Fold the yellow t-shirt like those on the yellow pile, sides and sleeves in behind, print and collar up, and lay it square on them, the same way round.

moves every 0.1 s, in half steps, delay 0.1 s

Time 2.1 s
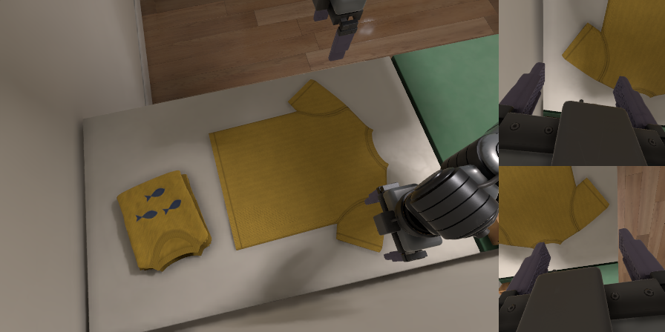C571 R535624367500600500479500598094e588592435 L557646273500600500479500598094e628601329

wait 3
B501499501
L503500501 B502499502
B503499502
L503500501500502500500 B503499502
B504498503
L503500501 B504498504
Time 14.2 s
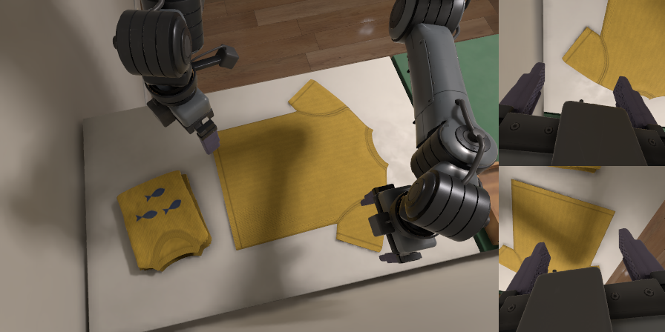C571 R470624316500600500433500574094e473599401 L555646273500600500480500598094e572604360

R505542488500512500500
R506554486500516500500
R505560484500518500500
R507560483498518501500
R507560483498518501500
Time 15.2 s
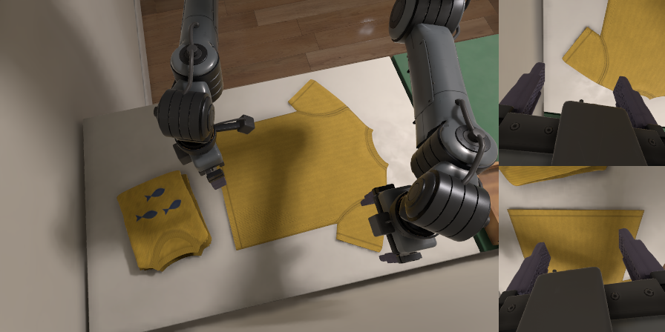C571 R473653308500600501458499591094e475598398 L555646273500600500480500598094e572604360

R503512495
R502502499500502500500
hold
hold
hold
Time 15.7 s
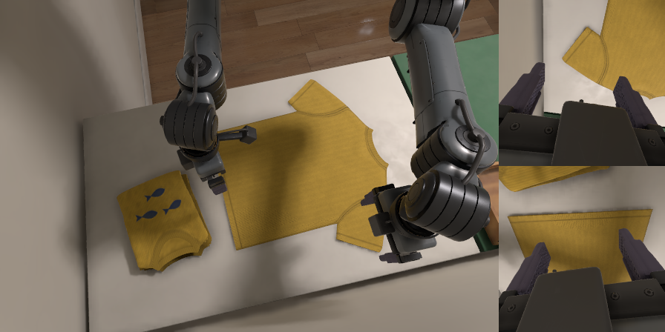C571 R473657307500600500462500592094e475598397 L555646273500600500480500598094e572604360

R498500501 L498500501 B500500501
L497500499 B500500502
R497500503500502500500 L496500499500502500500 B501499503
R497500505 L495500497 B501499504
R495500506500502500500 L491500499500502500500 B501498505
R495500506500502500500 L493498498500504500500 B501498507
R492500507500504500500 L489500499 B502498508
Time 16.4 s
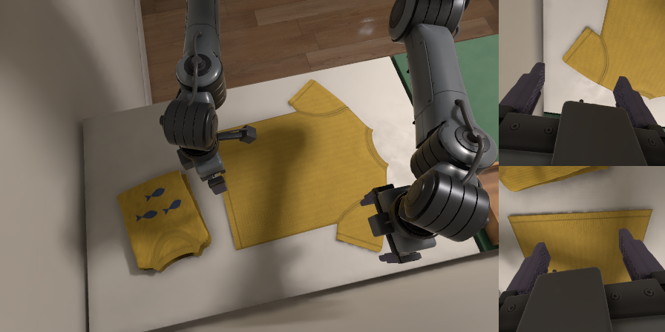C571 R473657307500600500462500592094e474598398 L555646273500600500480500598094e572604360

R492500509500504500500 L487500498500504500500 B502498509
R492500509500504500500 L486500496500504500500 B502498510
R493502511500504500500 L487500498500504500500 B502497511
R491500511500506500500 L486500496500504500500 B502497512
R489500512500506500500 L482500497500506500500 B502496513
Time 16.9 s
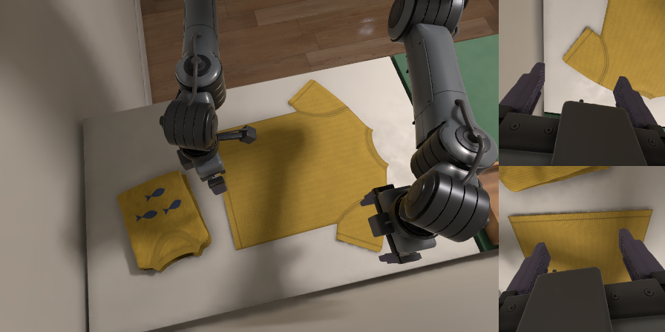C571 R473657307500600500462500592094e472599398 L555646273500600500480500598094e572604360

R489500512500506500500 L482500497500506500500 B503496514
R488500514500506500500 L480500498500506500500 B503496516
R488500514500506500500 L479500494500506500500 B503496517
R488500516500506500500 L479500494500508500500 B503496517
R486500515500508500500 L475500495500508500500 B503496518
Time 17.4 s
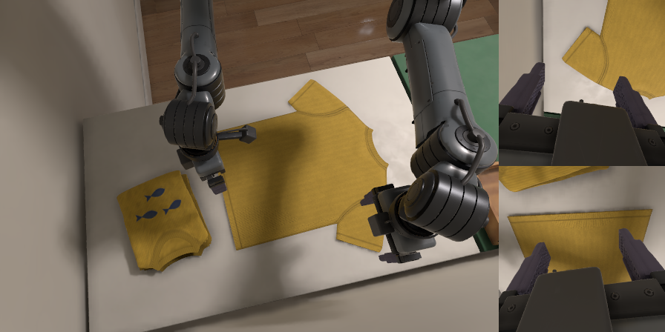C571 R473657307500600500462500592094e469600398 L555646273500600500480500598094e571604360

R486500515500508500500 L476500497500508500500 B504495519
R485502519500508500500 L476500497500508500500 B504495519
R481500519500508500500 L473500494500508500500 B504495520
R483500520502508499500 L473500494500508500500 B504495521
R485500519500508500500 L473500494500508500500 B504494522
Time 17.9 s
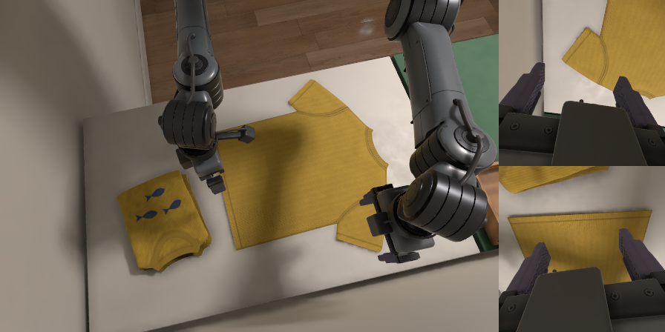C571 R472657307500600500462500592094e465602397 L554646273500600500480500598094e570603360

R483500520500508500500 L473500496500508500500 B504494522
R483500520500510500500 L472500496500510500500 B504494522
R483500520500510500500 L471500495500510500500 B505495523
R481500521500510500500 L471500495501510502500 B505495524
R481500521500510500500 L470500493501510502500 B504494524
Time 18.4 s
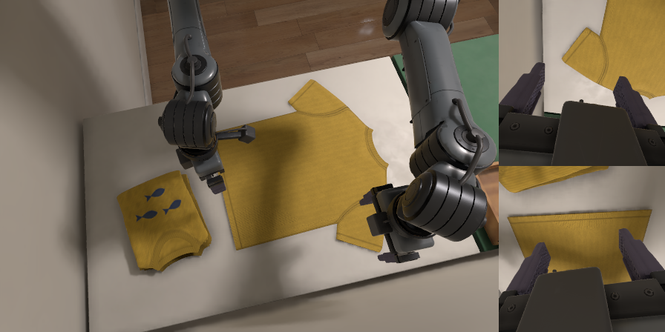C571 R473657307500600500462500593094e460603397 L554646273500600500480500598094e569603360

R482500523500510500500 L469500495500508500500 B504494524
R482500523500508500500 L467500496498508501500 B505494524
R484500522500508500500 L470498493498510501500 B505494524
R481500521500510500500 L468500493500510500500 B505493524
R480502523502510499500e496502527 L469500495500510500500 B505493524
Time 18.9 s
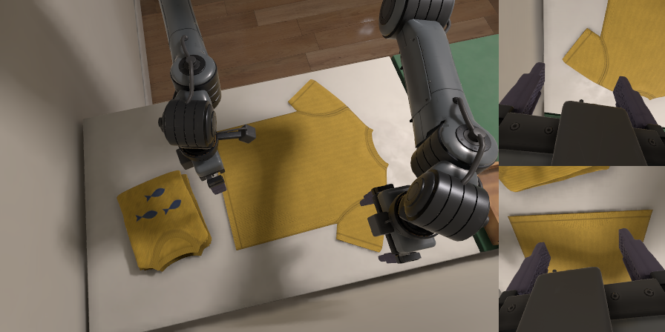C571 R473656307500600500462500592094e454604395 L554646273500600500480500598094e567602361

R480500523500510500500e496502528 L469500495500510500500 B505494525
R482500523500510500500 L471500495500510500500 B504494525
R484500522500510500500 L471500495500510500500 B504494524
R481500521500510500500 L468500493500510500500 B505494524
R481500521500510500500 L468500493500510500500 B505494524
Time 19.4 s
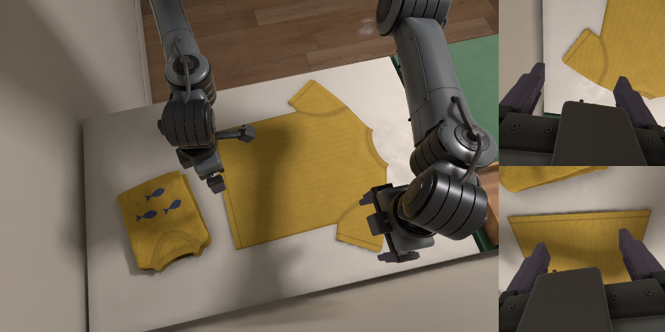C571 R472657308500600500462500593094e449604395 L554646273500600500480500598094e565601361

R483500520500510500500 L471500495500510500500 B504494523
R482500523500508500500 L472500496500508500500 B504494523
R481500521500508500500 L473500494500508500500 B504494523
R483500520500510500500 L473500494500510500500 B505495522
R485500519500510500500 L473500496500508500500 B505495521
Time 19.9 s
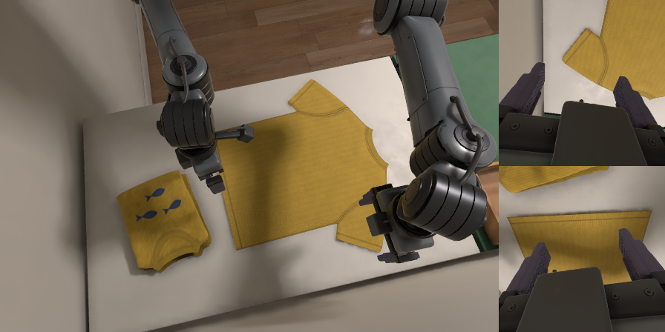C571 R472657307500600500462500592094e443604393 L554646273500600500480500598094e564600361

R485500519500508500500 L473500494500508500500 B504495521
R483500518500508500500 L473500494500508500500 B503495521
R485502517503508501500 L473500496500508500500 B503495520
R486500517500508500500 L476500497500508500500 B504495519
R486498515500506500500 L477498495500508500500 B504495518
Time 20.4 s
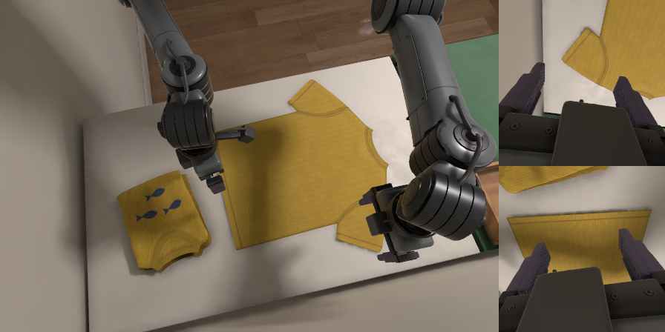C571 R472657307500600500462500593094e438604390 L554646273500600500480500598094e562599361

R486500517500506500500 L478500497500508500500 B503495517
R488500514500506500500 L480500496500506500500 B503496516
R488502516500506500500 L482500497500506500500 B503496515
R491500511500506500500 L484500495500506500500 B503497515
R489500512500506500500 L482500497500506500500 B503497514
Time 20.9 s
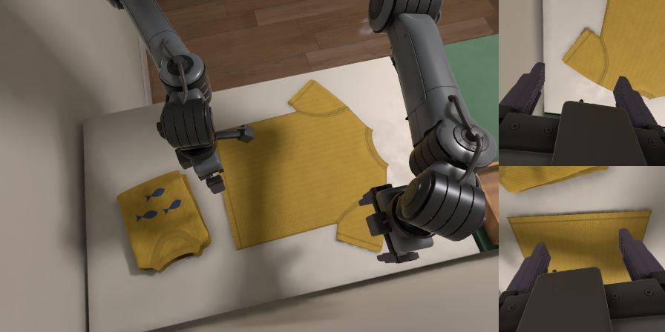C571 R472657308500600500462500592094e434603389 L554646273500600500480500598094e561598361

R491500511500506500500 L485500499500504500500 B502497512
R490500509 L487500498501504502500 B502497511
R492500509500504500500 L487500498501504502500 B502497511
R494500508500504500500 L489500497500504500500 B502497510
R494500508500504500500 L489500497 B501498508
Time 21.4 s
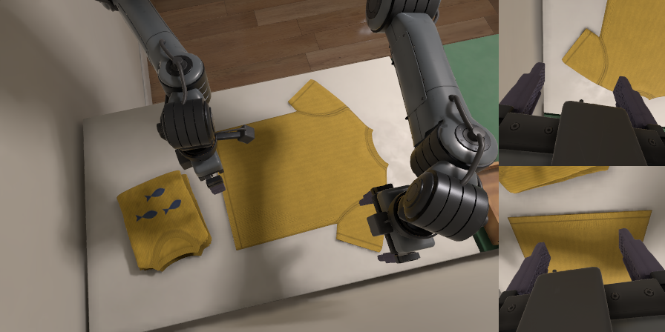C571 R472657307500600500462500593094e431602387 L554646273499600500480500598094e560598361

R494500506 L491500499500502500500 B501499506
R497500503500502500500 L493500498500502500500 B501499505
R497500503 L494500500500502500500 B501499505
R497500503 L496500499500502500500 B501499504
hold
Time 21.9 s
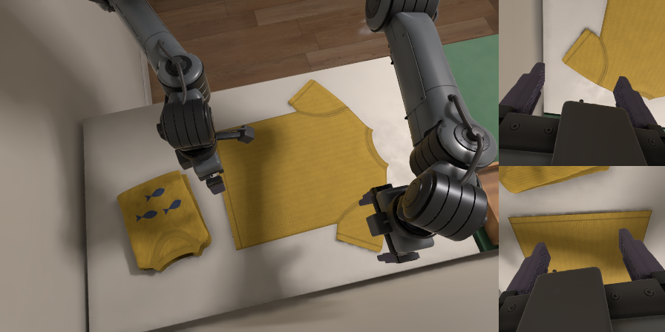C571 R472656307500600500462500592094e430602386 L554646273500600500480500598094e560598362

L499500498
R501500502
hold
hold
hold
R504502492500500500460 L504506499500500500460
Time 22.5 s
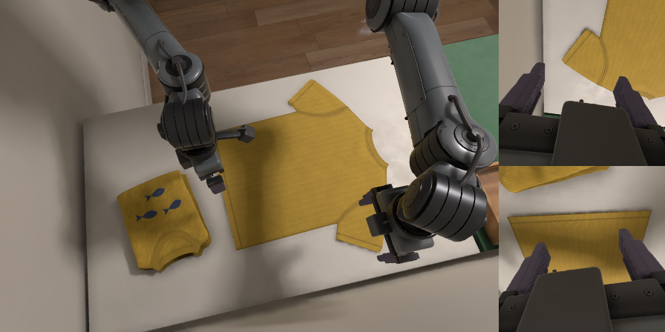C571 R472657308500600500462500592094e429602386 L554646273500600500480500598094e560597361

R507504483500502500460 L508512499500500500460
R516508470500504500460 L515524500500498500460
R520512458500504500500 L519534500
R524518450500506500460 L523542499500498500500
R527520445500506500500 L523548499500498500462
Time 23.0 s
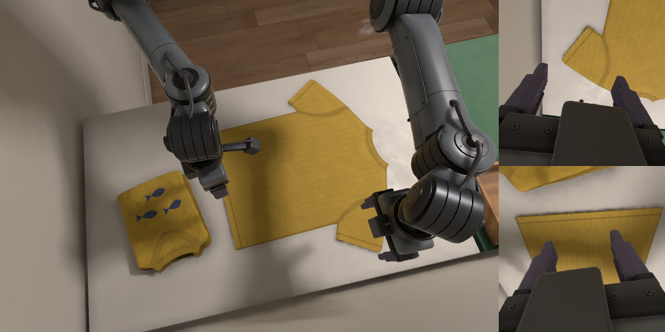C571 R475658301500600500464500593066e434603380 L557651273500600500479500598080e562598361

R526524443500506500500 L521552500500498500500
R526528443500506500500 L520552498
R525532448500506500500 L516552499500498500500
R523536448498506501500 L515554500500496500500
R523542453498506501500 L513554500
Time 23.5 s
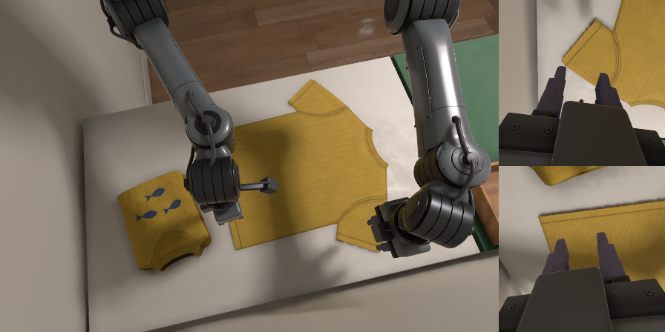C571 R482666286500600501469499595040e445604367 L562665272500600501478499597042e568597360

R520546458499506498500 L510552499497498499500
R518550463499506498500 L508554499
R514556470500506500500 L507556502500498500500
R508554479 L504548499
R505548488 L502542499
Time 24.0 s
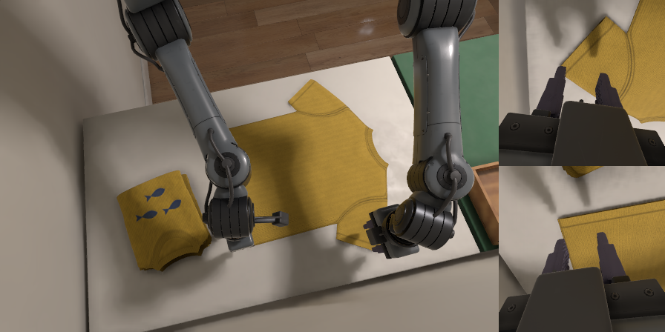C571 R488679275500600501475499597040e457602356 L565681272500600500475500597042e571595356

R503536495 L500530500
R502524499 L501520502
hold
R500502500 L500502500
hold
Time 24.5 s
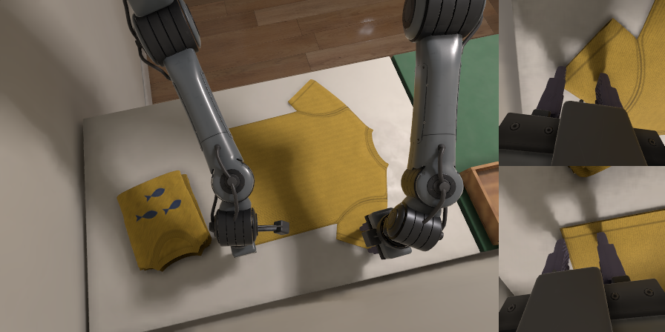C571 R488688273500600500475500597040e460601352 L566688272500600500475500597042e572593352

hold
R500502500
R501508502 L499506503
R499514504 L499512504
R499512504 L499506503
R500508500
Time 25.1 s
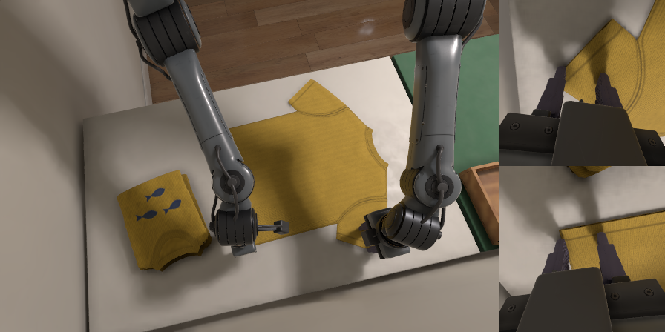C571 R488690274500600500475500597040e461601352 L565689273500600500475500597042e571592352

R499506498 L500502500
hold
R498504501 L500504500
hold
L500502500
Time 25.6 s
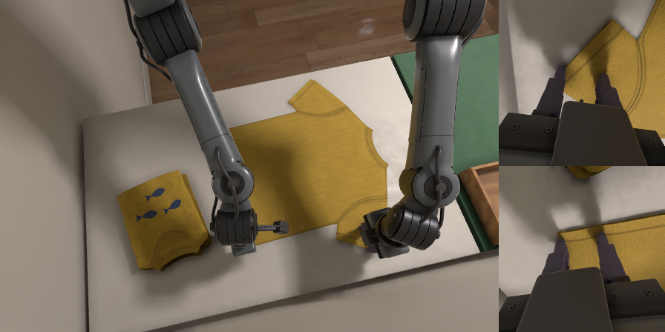C571 R488691274500600500475500597040e461601351 L565690273500600500475500597042e571592352

L500504500
L500504500
R498504501498500501493 L500502500500500500493
R499504503 L499504503
R497504505500500500490 L499504504500500500490
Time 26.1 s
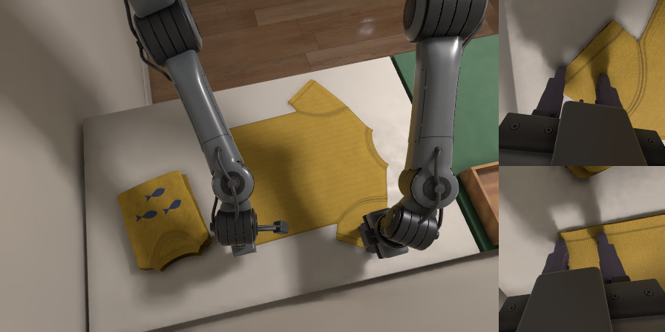C571 R488691274500600500475500597040e461601352 L565691273500600500475500597042e571592351

R498506507 L498504507
R497506509 L497504509500500500490
R497506509500500500493 L499506511500500500492
R497506509500500500490 L499506511500500500490
R497506509 L498506513
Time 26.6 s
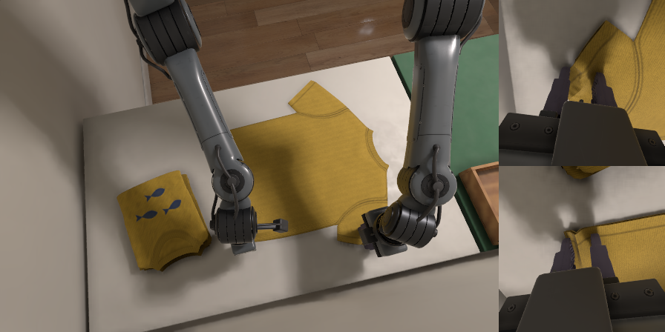C571 R488691275500600500475500597024e461601353 L565691274500600499475501597032e571593353

R497506509500500500493 L498506513
R495508512 L497508511502500499490
R497508509500500500496 L498508513502500499490
R495508512 L498506513503500501497
R495508512500500500495 L499506515503500501494
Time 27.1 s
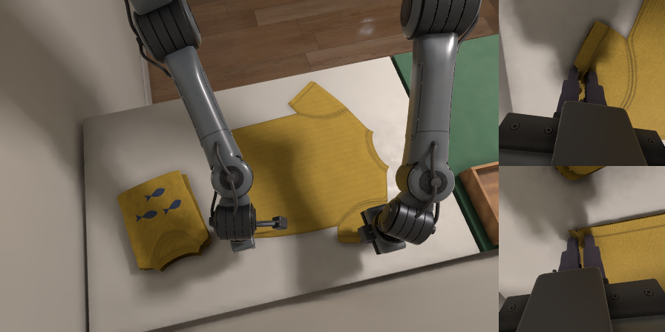C571 R488691276500600500475500597010e460602354 L565691275500600499475501597012e571594355

R495508512500500500495 L498508513502500499495
R495508512
R497508511503500501500 L499508511
R497510509
R496510508503500501490 L499508509500500500490
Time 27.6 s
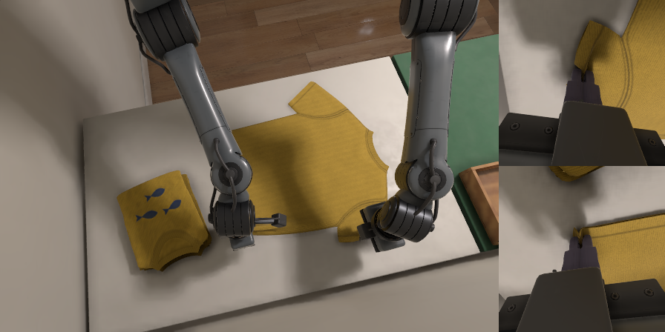C571 R488691277500600499475501597004e460602356 L564691276500600500475500597004e571595356

hold
hold
R497508509500498500500 L499504511
R497506509497498499500 L500496513
R497502509495500497500 L498484513496500499500
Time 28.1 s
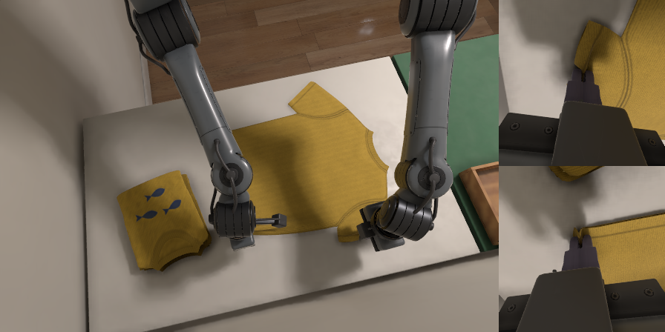C571 R488691277500600499475501597004e460602356 L564691277500600499475501597004e572595357

R497498509493500498500 L498472513491500499500
R499494509489500497500 L497464518491500497500
R498490507486500496500 L496458520489500497500
R498488507486500496500 L493460525487500498500
R498488507487500498500 L493462530486500496500
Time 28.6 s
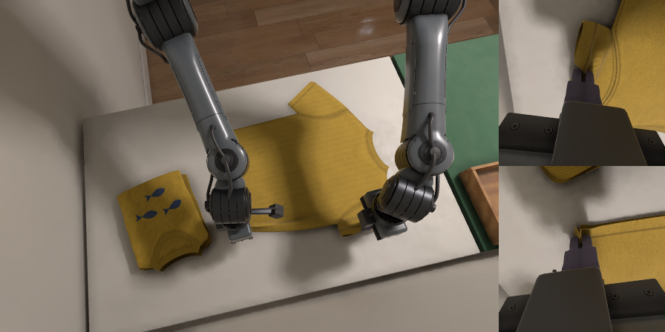C571 R487689279503600491475510596004e458603363 L563683281502600492475509596004e574600370

R499488509487500498500 L493464532488500495500
R497490509486500496500 L492468534489500497500
R497492509486500496500 L491472537487500498500
R497492511488500495500 L489476539486500496500
R497492511488500495500 L490478541486500496500
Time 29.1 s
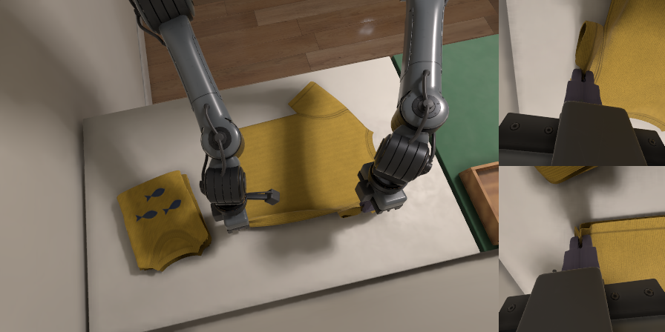C571 R486686281506597478475522594004e456604374 L561673290505598479476521595003e579603387

R495494512487500498500 L490482541487500498500
R497496509487500498500 L491488537489500497500
R496496508489500497500 L491492532491500497500
R497498505493500498500 L493496525493500498500
R499500504496500499500 L495498518496500499500
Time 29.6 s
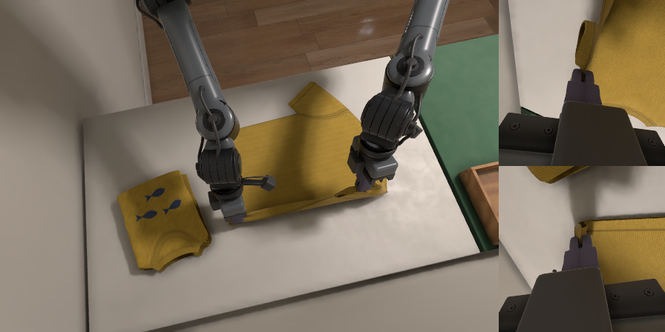C571 R485685284509594468476534591004e454603383 L559668301508595468476533592003e591600399

hold
R500500500 L500500500
hold
hold
hold
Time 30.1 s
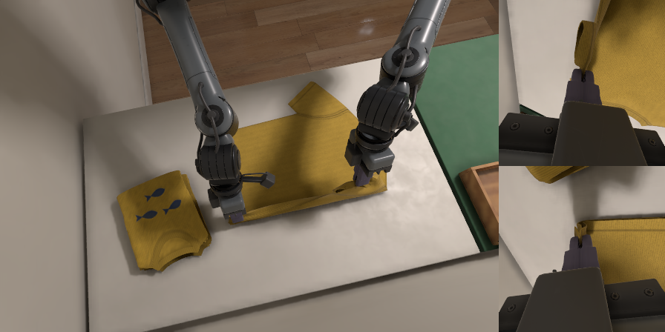C571 R485685285509594466476535590004e454603384 L558668303509594467477534591003e594599400

hold
R499496498497502499500 L498496501496500499500
R499492498495502497500 L497494505491500499500
R501494502493500498500 L495496518491500497500
R498498507489500497500 L493500530491500497500
R497500511489500497500 L491506537489500497500
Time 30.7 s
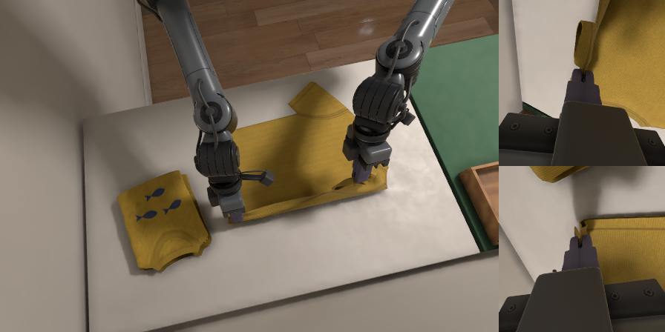C571 R485683285510592462477539589004e454602386 L557667305510592461477540589003e599597400

R496502514489500497500 L490512541487500498500
R497502509486500496500 L490516541486500496500
R497504509486500496500 L490518541488500495500
R497504509486500496500 L491522538488500495500
R497504511486500496500 L492526534486500496500
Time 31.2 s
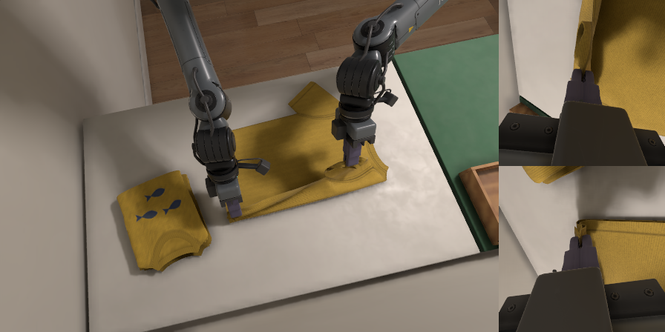C571 R484684288513586451479550584004e453601393 L554671317513586451479551584003e609592398

R497506509486500496500 L491530532486500496500
R496508508487500498500e486496515 L493532530486500496500
R498508507487500498500e487498511 L493534525486500496500
R498506507486500496500 L493534523487500498500
R500506506488500495500 L493532519489500497500
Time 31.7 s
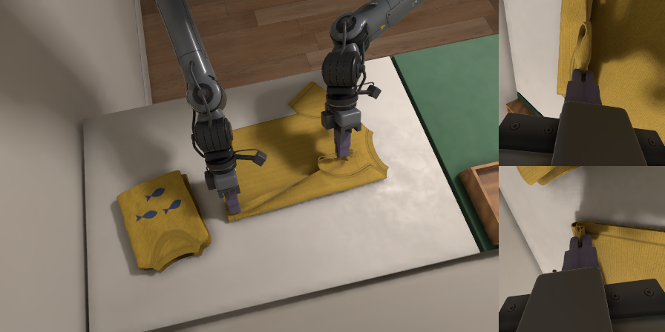C571 R484686290515579441480561577003e450600398 L552680325515579440481562576003e605594399

R499506504491500497500 L496528514491500497500
R498504501491500499500 L498522507493500498500
R500504500 L499514504496498499500
L501506502
R500500500
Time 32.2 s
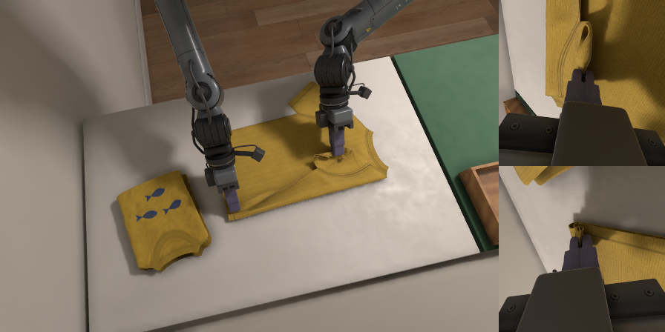C571 R484687291517574435481567572003e449599400 L551686328517574435481567572003e600597401

hold
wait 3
R500498500500500500510 L501498502500500500510
R499494503500500500516 L499496503500500500516
R499494504 L497494505
R498494507500500500523 L498494507500500500519
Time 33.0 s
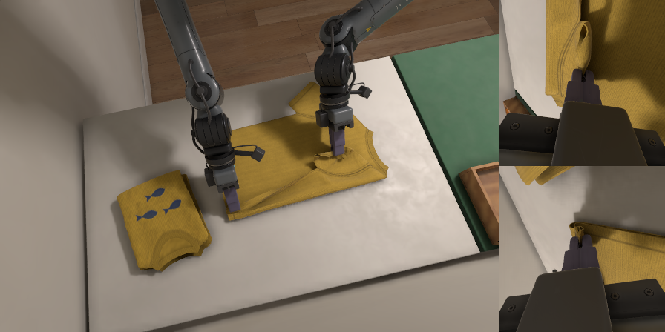C571 R483687291517574435481567572003e449599400 L552685328517574435481567572008e600597401

R499492509 L499494509
R497494511500500500505 L497494511500500500505
R496494514 L496494514
R495494516 L495492516
R495494518 L494492521
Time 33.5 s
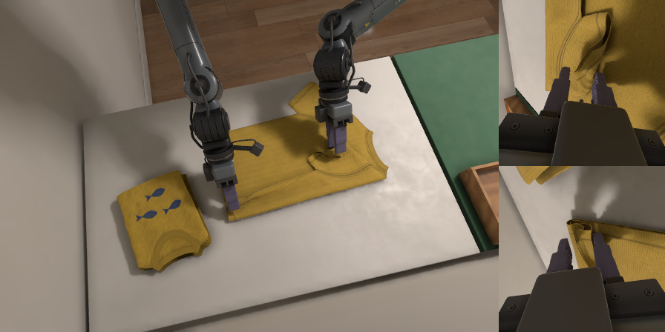C571 R483685294517575436481567572032e448598403 L551684331517574435481567572032e600596403

R496494520 L494496521
R496496514 L497498511
L499498503
hold
L500500500
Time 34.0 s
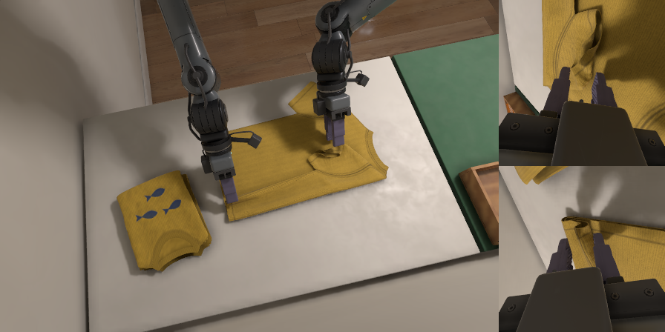C571 R482684298517574435481567572032e447596407 L550682334517574435481567572032e600596405

hold
hold
hold
R500502500
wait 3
R500500500511500503500 L503502495513500502504
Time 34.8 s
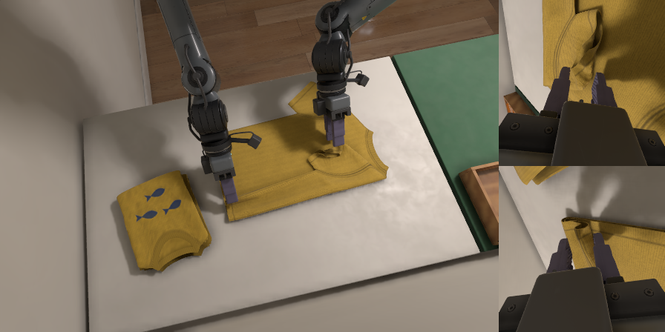C571 R482684298517574435481567572032e447596407 L550682334517574435481567572032e600596405

R499500498525500507500 L503502491525502507507
R502500493530500507500 L506500486530502507500
R499502498530500507500 L507502489530500507503
R496502501528500508500 L504504492530500507500
R500500500528500508500 L504504492530500507500
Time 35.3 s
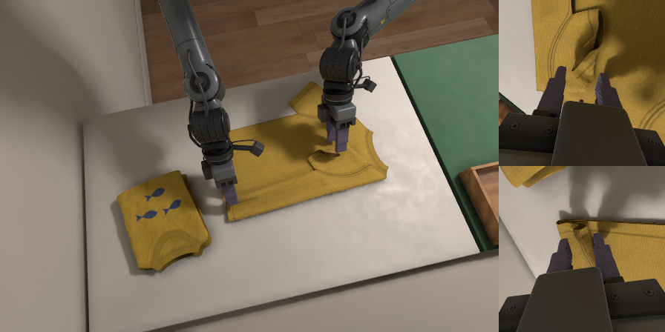C571 R481684298513587452478550584032e450598402 L551683332513587452479550584041e606594402

R500500500528500508500 L502502493528500508500
R498502501528500508500 L503504495528500508500
R496504501528500508500 L501506496528500508500
R497504499530500507500 L501510496528502508500
R498502501530500507500 L501512497530502507500
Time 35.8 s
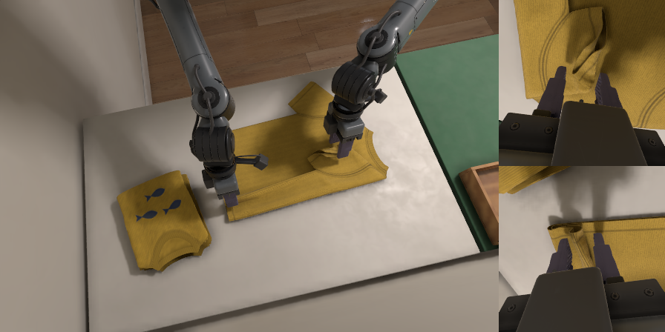C571 R481685298506597476476525594032e452601391 L552684330507597476476525594041e601595407

R499502503528500508500 L504512499530500507500
R497504503521500506500 L502510499523500505500
R497504505514500504500 L500508500514500504500
R497504509509500501500 L499504509507500502500
R495504512 L494500521
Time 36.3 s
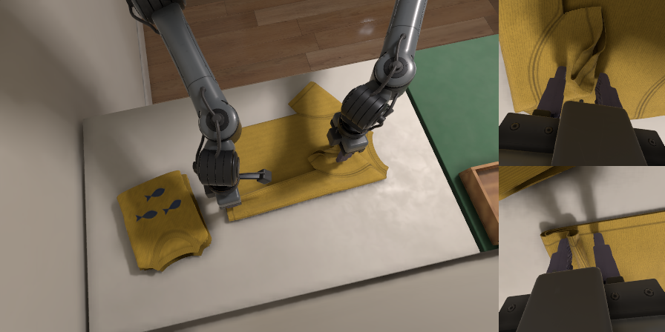C571 R481685298500600498475502597032e451604379 L552687330501600498475502597041e582602408

R497504516 L493498530
R497504518 L493498532
R495506516 L491496530
R494508514 L491496532
R497510516 L493502532
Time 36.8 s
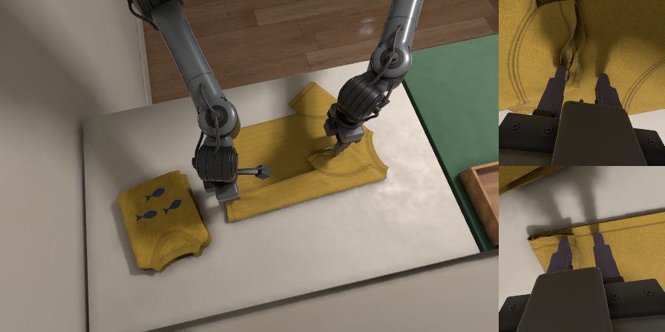C571 R479687302500600500475501597032e451603382 L550686337501600499475501597041e584600414

R497510518 L493508532
R495508516 L493512532
R495508518 L491514532
R497506522 L492510534
R495502525 L491506538
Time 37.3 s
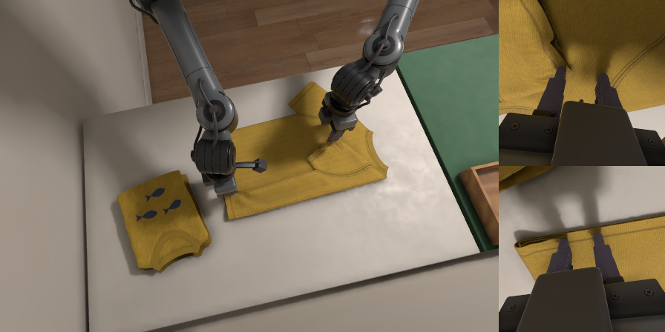C571 R478689307500600500475500597032e450603386 L548689346501600499475501597041e588598418

R492496528 L489498539
R491490532e477494528 L489488537500500500495
R491482538 L489482537
R490480541 L489478537500500500493
R491482545 L489480539
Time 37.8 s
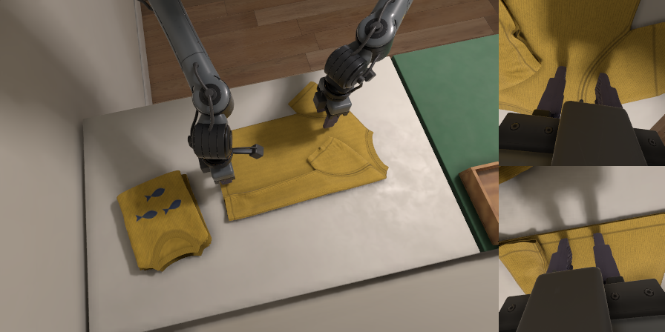C571 R476687316500600499475501597032e446601394 L545687356501600499475501597041e594595422

R491486545 L490486541
R490494547 L487494546
R489500552 L487500550
R488504556 L486506555
R488506554 L484508555
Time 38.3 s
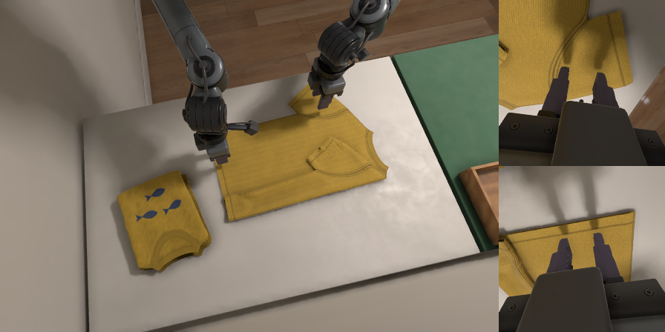C571 R474684329500600499475501597032e441597405 L542684368501600499475501597034e601590425

R489508545 L487508546
R493510536 L490510535
R497514522 L495514523
R497516511 L497518511
R497512505 L499512503
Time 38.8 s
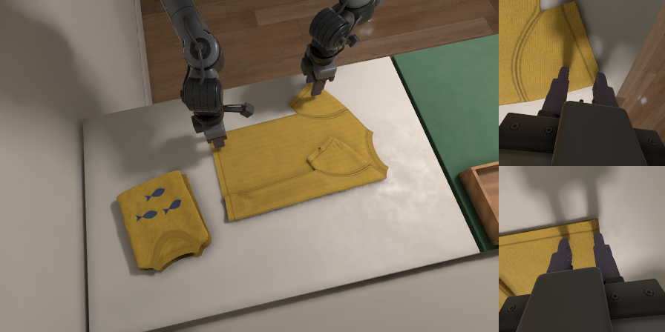C571 R471687340500600499475501597032e441592414 L539687380501600499475501597034e606588423

hold
hold
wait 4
R499498498
hold
hold
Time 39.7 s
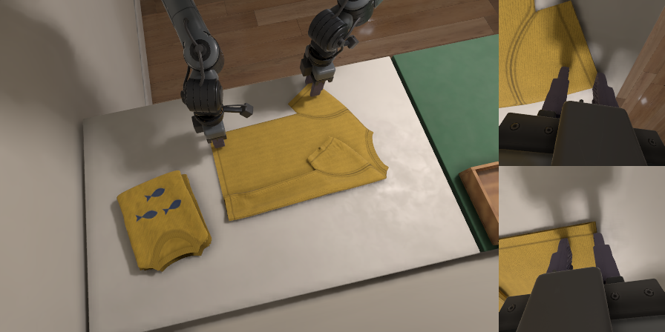C571 R471688341500600500475501597032e442592414 L539688380501600499475501597034e605589423

hold
R500504500 L500504500
R500512500 L501510497
R502514499 L501512496
R500510500 L499510498
R498506501 L497506499
